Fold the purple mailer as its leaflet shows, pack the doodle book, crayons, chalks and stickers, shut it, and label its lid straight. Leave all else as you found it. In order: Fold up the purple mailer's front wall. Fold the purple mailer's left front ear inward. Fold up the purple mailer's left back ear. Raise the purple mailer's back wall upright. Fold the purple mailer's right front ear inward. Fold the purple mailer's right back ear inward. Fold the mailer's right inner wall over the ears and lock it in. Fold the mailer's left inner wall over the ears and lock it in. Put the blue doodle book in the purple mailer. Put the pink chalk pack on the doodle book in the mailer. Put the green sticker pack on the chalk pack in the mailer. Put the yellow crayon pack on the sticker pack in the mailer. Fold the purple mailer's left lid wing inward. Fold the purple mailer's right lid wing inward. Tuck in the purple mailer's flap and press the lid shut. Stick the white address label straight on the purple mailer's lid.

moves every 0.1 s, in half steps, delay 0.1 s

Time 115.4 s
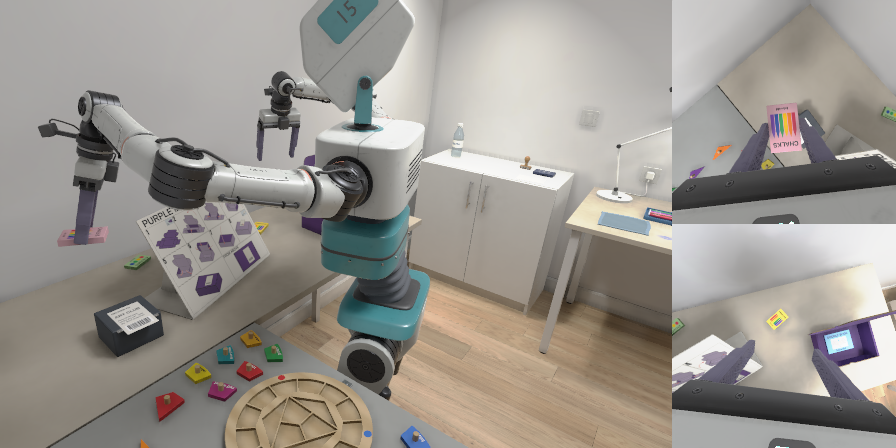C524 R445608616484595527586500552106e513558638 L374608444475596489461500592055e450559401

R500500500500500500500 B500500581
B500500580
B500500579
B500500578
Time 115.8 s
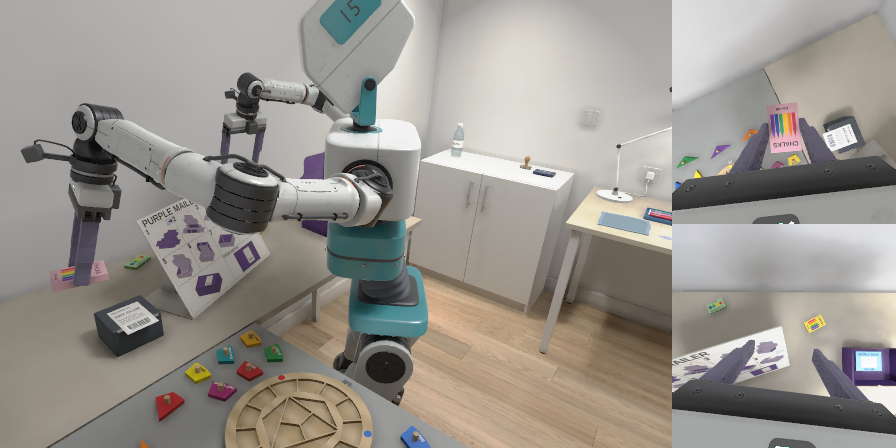C524 R422608594479595522572500570106e489558631 L392608410478596484441500581055e472559387

B500500576
B500500573
B500500569
B500500565
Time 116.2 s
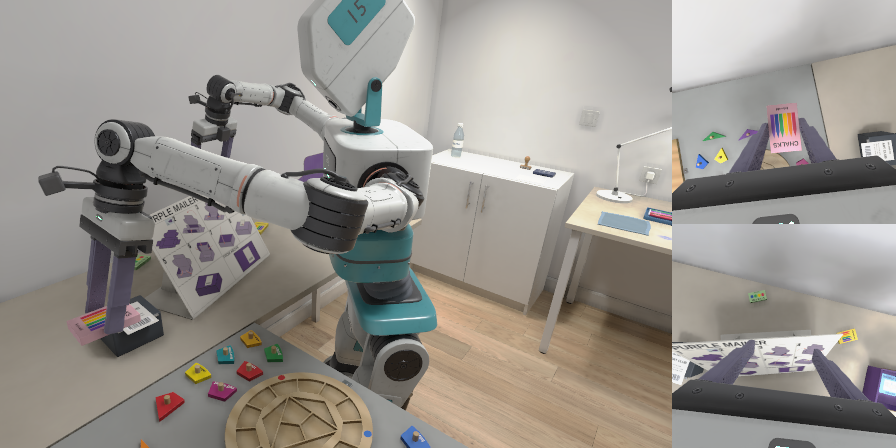C524 R405608565474595517553500585106e460558617 L418608379482596479424500565055e502559375

L500500502 B500500560
B500500554
R500500502 B500500548
B500500543
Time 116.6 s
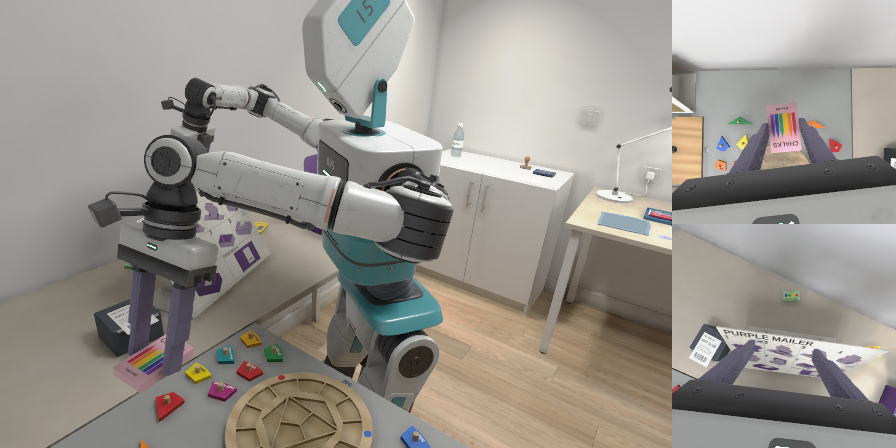C524 R395608537471595511535500594106e437558598 L447608358487596476412500548055e532559371

R502500502 B500500536
L498500500 B500500529
L498500502 B500500521
B500500514
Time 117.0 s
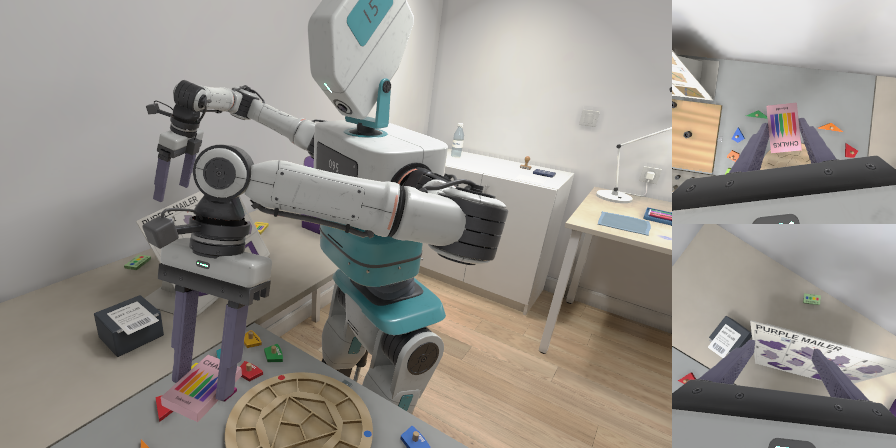C524 R393608522470595508524500597106e429558588 L463608350489596474408500538055e544559372

R500500502 L498498502500502500500 B500500507
hold
R500500502
hold
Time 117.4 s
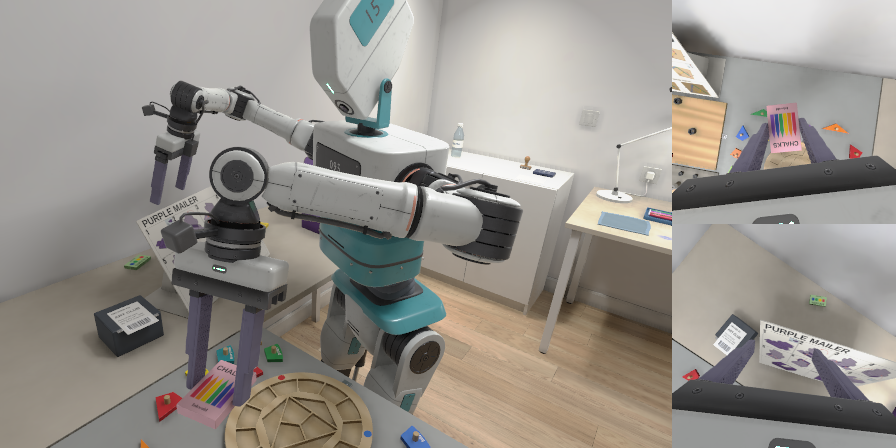C524 R393608520470595507523500597106e428558587 L465608349490596474407500537055e545559372

hold
R481500529
R460500559
R447500580
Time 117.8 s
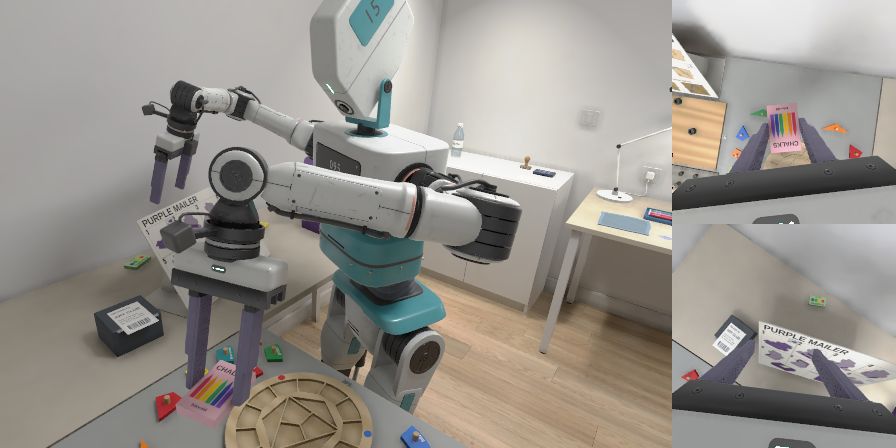C524 R390608524470595507523500597106e430560592 L465608349490596474407500537055e545559372

R443500590
R440500591
R438502591
R436508590
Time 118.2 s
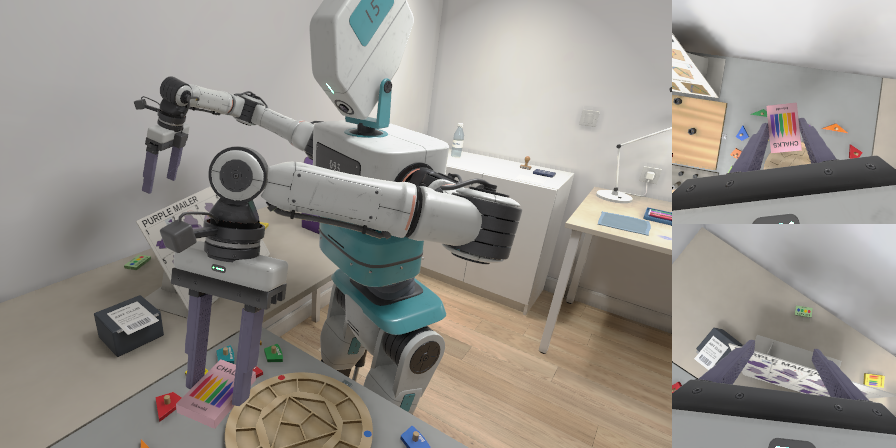C524 R379608541470595507523500597106e434565600 L465608349490596474407500537055e545559372

R437520586
R440542573e513512517
R444566557
R450584538
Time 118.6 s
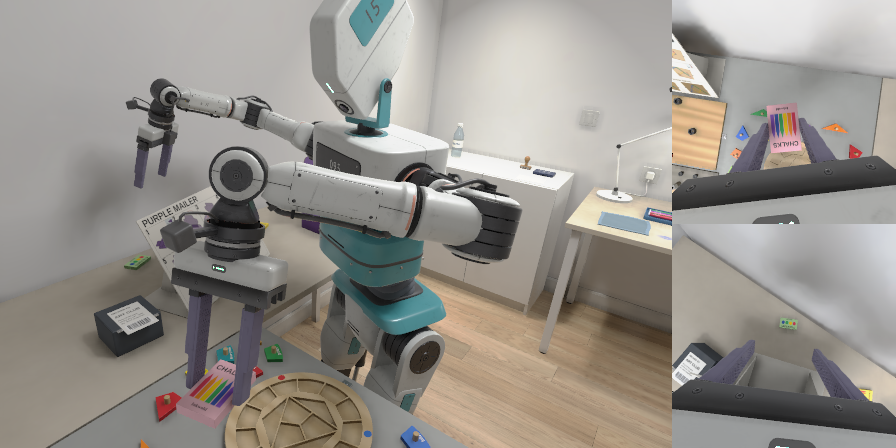C524 R363615562471595507523500597106e438569605 L465608349490596474407500537055e546559372

R458598523
R462604514
R463604508
R465604509
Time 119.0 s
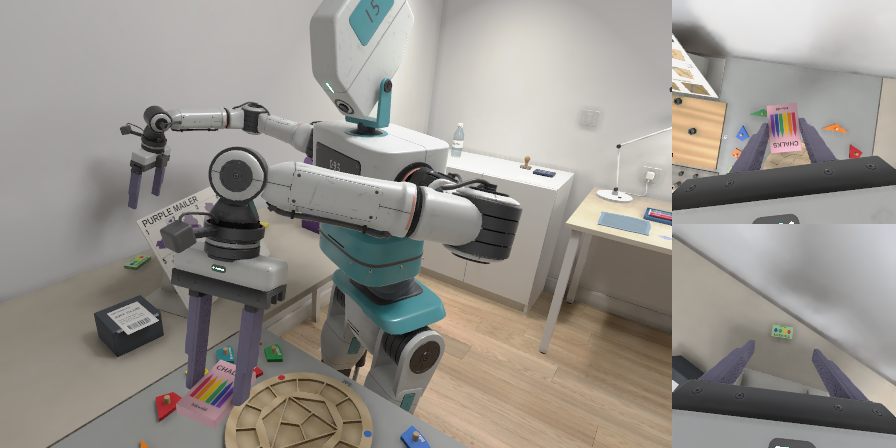C524 R354637567471595507523500597106e436574604 L465608349490596474407500537055e546559372

R465604509
R466602507e477518468
R468596507
R472578504
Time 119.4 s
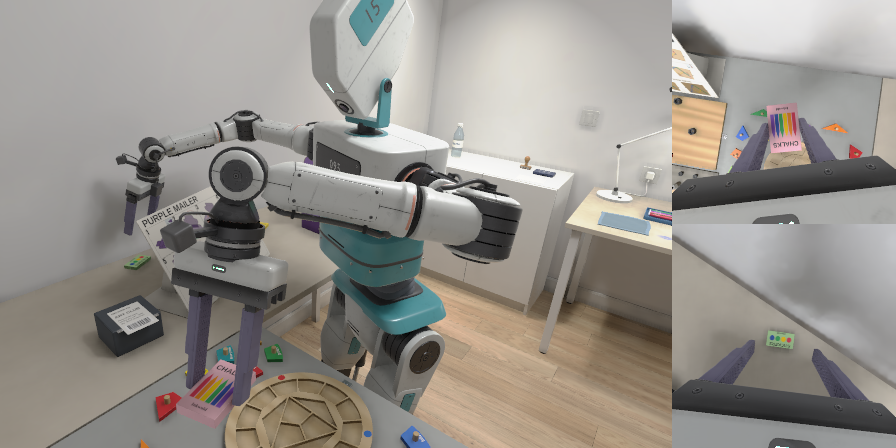C524 R346660570470595507523499597106e431579597 L465608349490596474407500537055e545559372

R479562501
R490534500
R498510500
R500500500
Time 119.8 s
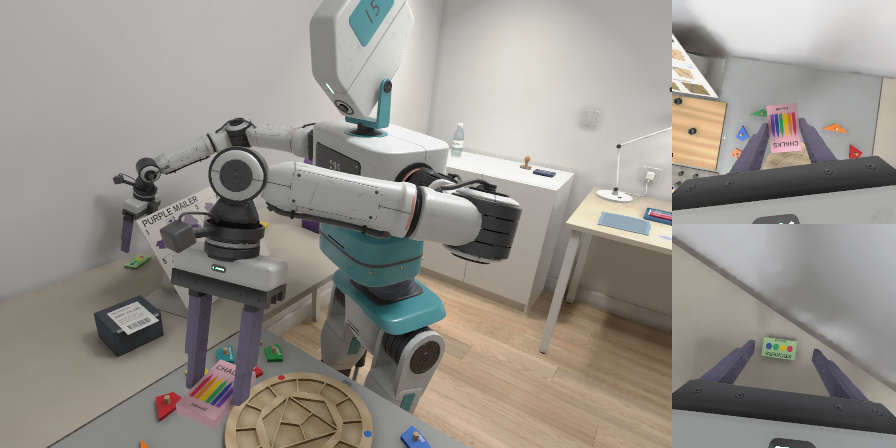C524 R343671571470595507523500597106e428582594 L465608349490596474407500537055e545559372

hold
R500504498
R499526494
R500548490
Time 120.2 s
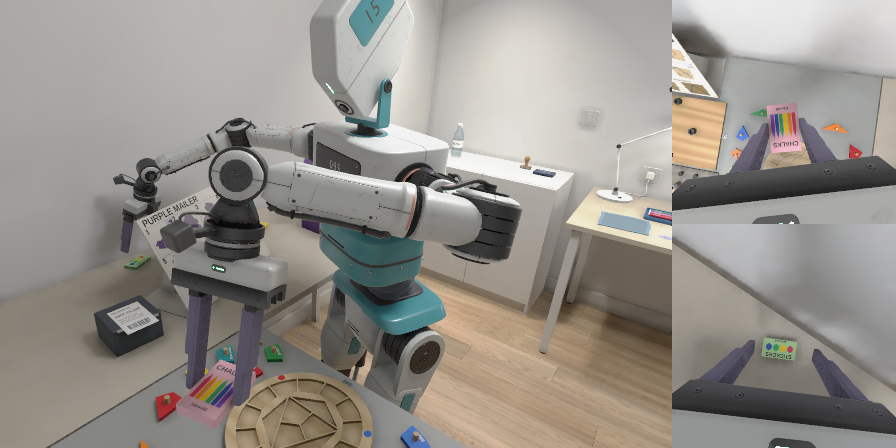C524 R343671571470595507523500597106e428582594 L465608349490596474407500537055e545559372

R498556489
R499554494
R501544496
R500532498
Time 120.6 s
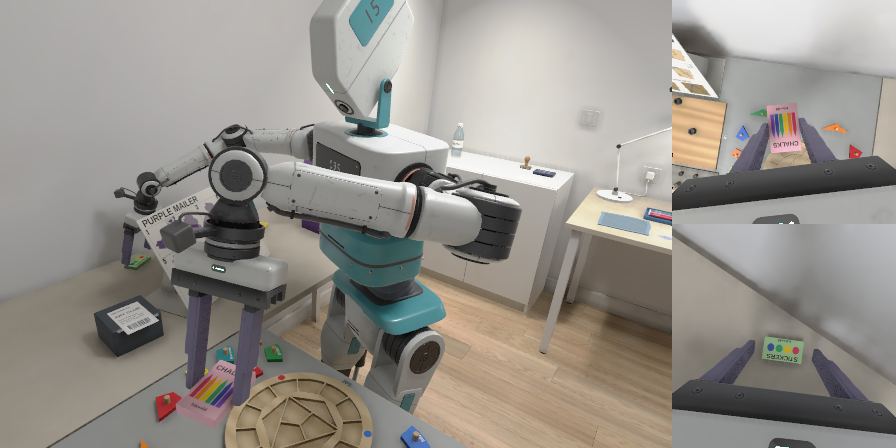C524 R342683569470595507523500597106e426587589 L465608349490596474407500537055e545559372

R498516498
R500504502
hold
R500500500500500500497
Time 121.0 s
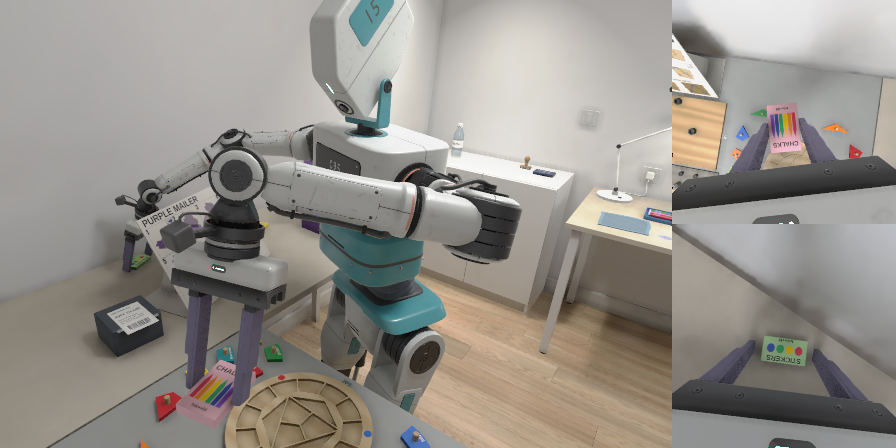C524 R342687569470595507523500597106e426589588 L465608349490596474407500537055e545559372

hold
hold
hold
R500500500500500500497
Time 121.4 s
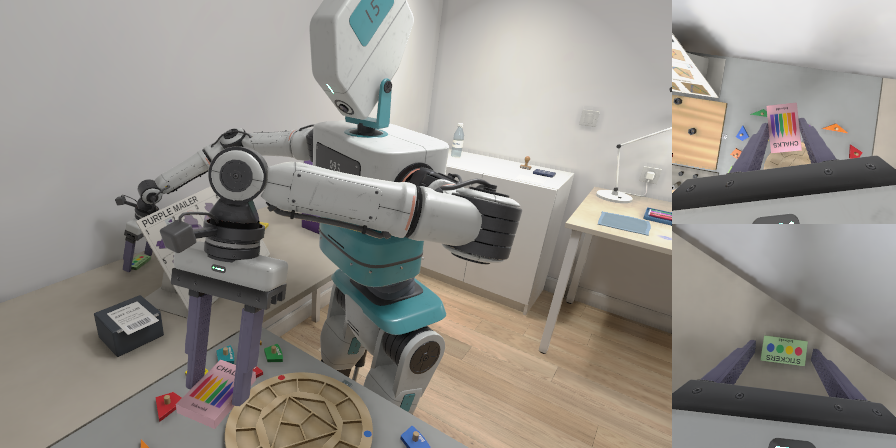C524 R342687569470595507523500597103e426590588 L465608349490596474407500537055e545559372

hold
R500500500500500500497
hold
R500500500500500500497
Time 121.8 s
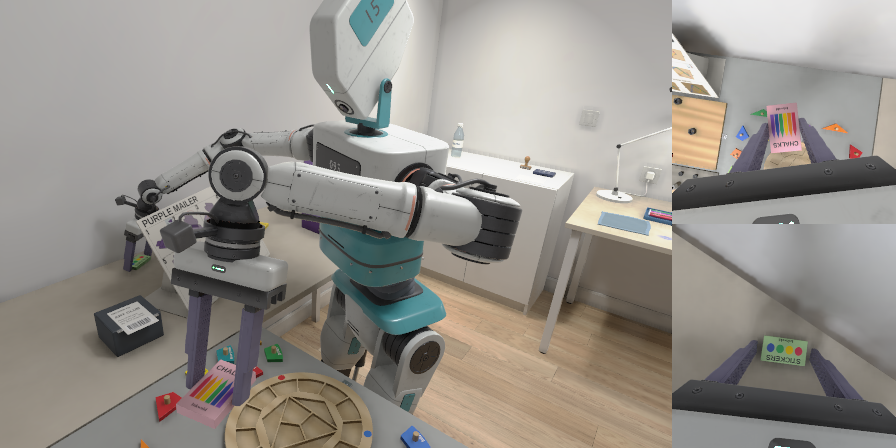C524 R342687569470595507523500597097e426590588 L465608349490596474407500537055e545559372

hold
R500500500500500500497
hold
R500500500500500500497
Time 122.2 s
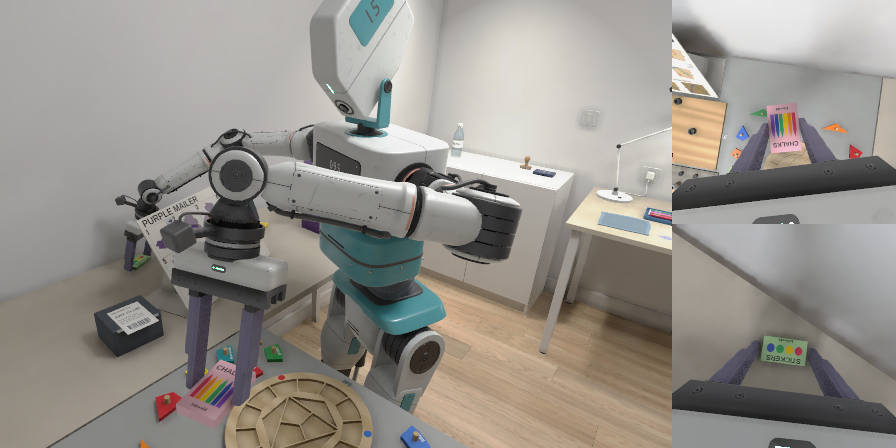C524 R342687569470595507523500597091e426590588 L465608349490596474407500537055e545559372

hold
R500500500500500500497
hold
R500500500500500500497
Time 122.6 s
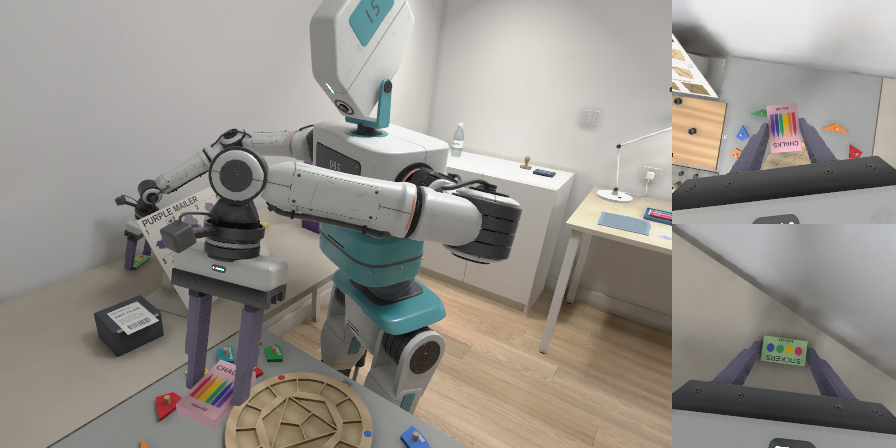C524 R342687569470595507523500597085e426590588 L465608349490596474407500537055e545559372

hold
R500500500500500500497
hold
R500500500500500500497
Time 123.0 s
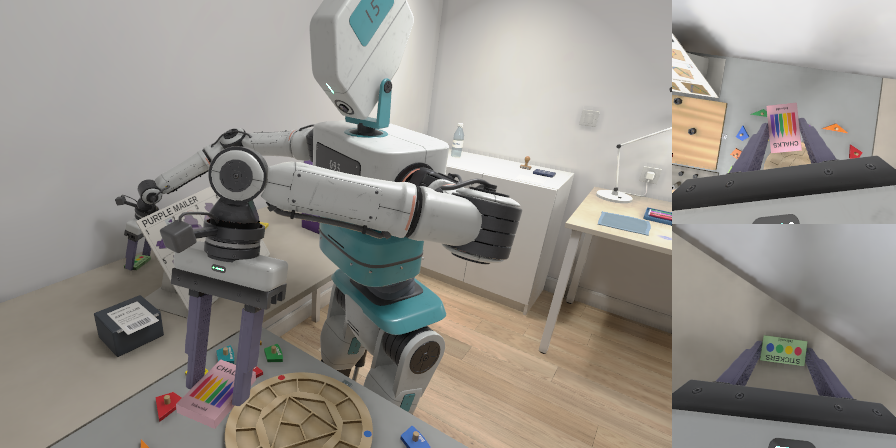C524 R342687569470595507523500597079e426590588 L465608349490596474407500537055e545559372

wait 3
R502464498 L491516533500520500500
R505426497500496500500 L483532568500540500500
R512402494500488500500 L478542589500544500500
R517394489500482500500 L473546599500544500500
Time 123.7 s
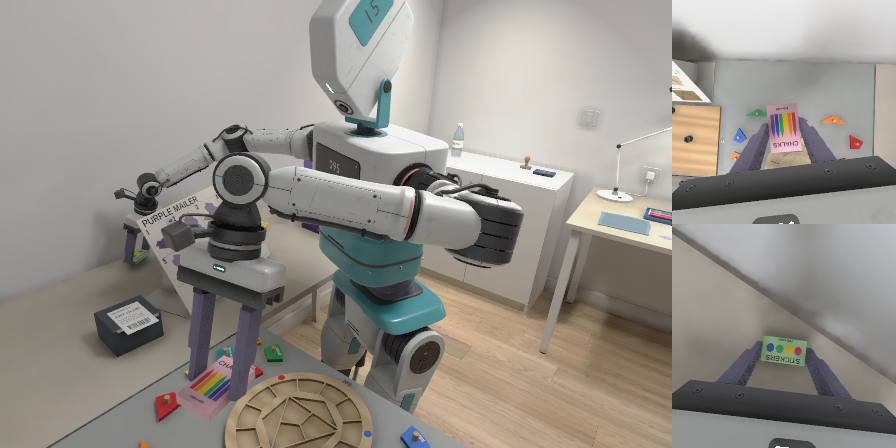C524 R343676568470595506520500598079e428583594 L463613359485596477416500554055e547561371

R522392484500480500500 L473550602500546500500
R524390483500480498500 L473550602502546500500e484506500
R524390483500480498500e523464526 L473550602502546500500
R524392483500480498500 L473550602502544500500
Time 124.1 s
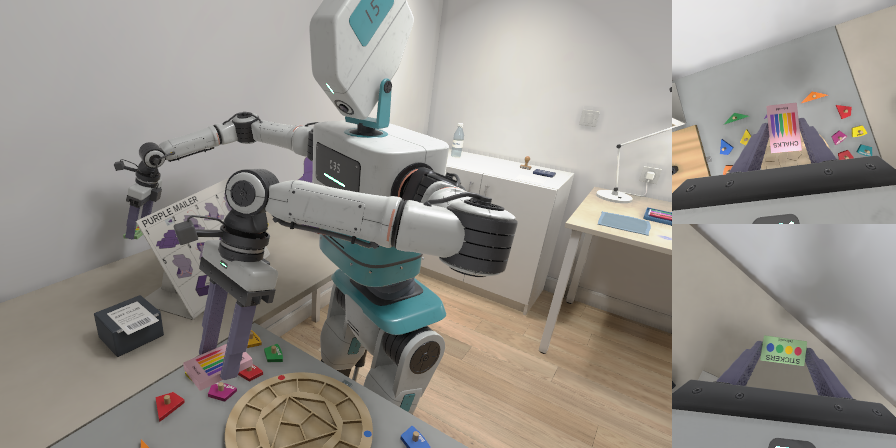C524 R347655565469595502507500600079e433578600 L457623379479596482437501577055e544563371

R524392483500480498500 L473550602502544500500
R524390483500480500500 L473550602502546500500
R524390483498480500500 L473548601500546500500
R524392483498480498500 L476544595500544500500
